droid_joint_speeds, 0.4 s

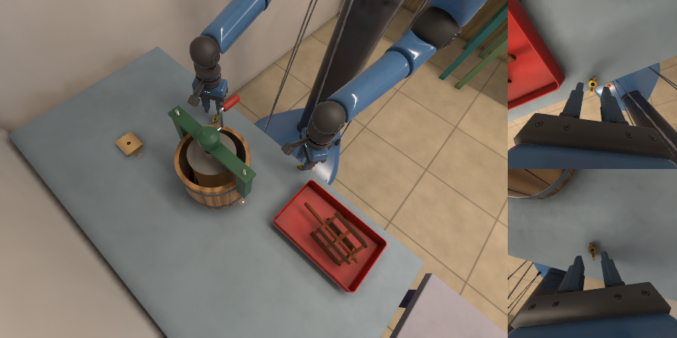R joints -7 2 78 0 -80 157, 434 -172 69, 0 0 -100, 50 -87 0, 33. L joints -9 -8 87 0 -78 154, 364 170 58, 0 0 -100, -57 -82 0, 33. Torso joints 822. Base. Camera 748 263 739, -33 -25 -91, -68 73 5

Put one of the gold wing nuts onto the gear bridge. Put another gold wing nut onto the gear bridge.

[-0.02, 0.03, -0.10, -0.01, 0.04, 0.02, 0.65, 0.00, 0.00, 0.00, 0.00, 0.00, 0.00, 0.64, 0.000, 0.000, 0.000, 0.000]
